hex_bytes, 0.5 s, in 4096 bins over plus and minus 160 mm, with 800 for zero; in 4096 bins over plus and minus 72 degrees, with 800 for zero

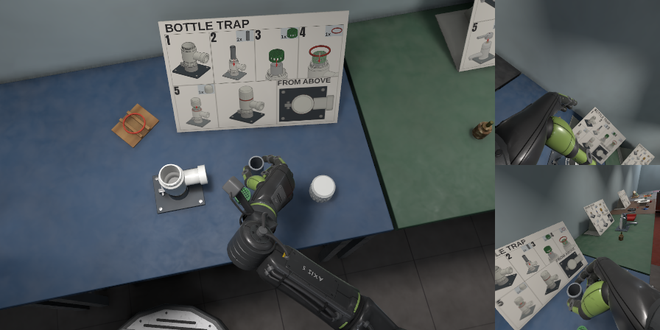R 11 878 311, -37 68 63, 86 -1 51, 15, tips 15 26 124, 15 67 125, 6 45 65, -10 41 58, -21 41 53. L -427 673 244, 87 18 47, 50 -24 -83, 96, tips 15 12 123, 21 -106 124, 4 -106 125, -13 -107 122, -28 -104 102. Base. Camera 1096, -1 94 33, 100 1 0

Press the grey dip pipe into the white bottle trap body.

99A41581099F7FC67FFFE800800800800800800800800800800800800800800800800800800800800800000800800800800800800800800800800800800800800800800800800
